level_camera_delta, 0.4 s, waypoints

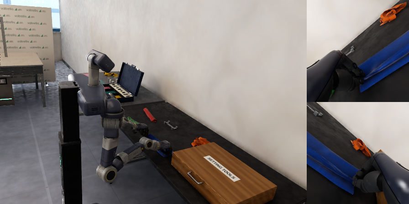R 165 921 1470, 37 90 24, 72 -44 54, 0, tips 13 41 125, 17 50 125, 4 48 126, -13 48 122, -28 49 110. L 19 922 1693, 36 90 24, -78 43 -46, 0, tips 14 -40 125, 24 -49 125, 3 -49 126, -12 -47 121, -28 -49 110. Base. Camera 1799, 3 35 94, 100 -8 0

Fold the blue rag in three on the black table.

R500500497514500479501t505523491i502486495m501494497r500500500l500500500 L504500505514500479501t504477491i496513495m501507497r500500500l500500500 B500500500
